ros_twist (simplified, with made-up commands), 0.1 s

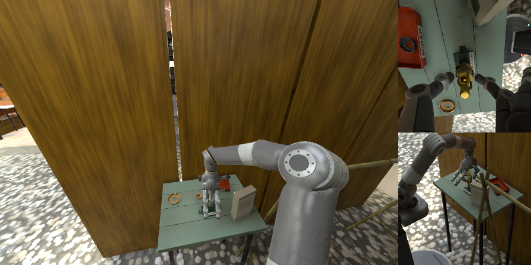R 555 -2 124, 0 -1 -100, -99 16 0, 46, tips 0 -36 176, 30 124 157, 0 34 178, -30 125 157. Base. Camera 32 142 776, 90 -14 -42, -15 -99 0

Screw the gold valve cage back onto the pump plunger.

twist: {linear: {x: 0.006, y: 0.004, z: 0.001}, angular: {x: 0.00, y: -0.03, z: 0.09}}
gripper: {position: 0.046}
thumb: {thumb_x: 0.000, thumb_y: 0.000, thumb_z: 0.000}
index: {index_x: 0.000, index_y: 0.000, index_z: 0.000}
middle: {middle_x: 0.000, middle_y: 0.000, middle_z: 0.000}
ring: {ring_x: 0.000, ring_y: 0.000, ring_z: 0.000}
cmd_vel: {linear: {x: 0.000, y: 0.000}, angular: {z: 0.00}}
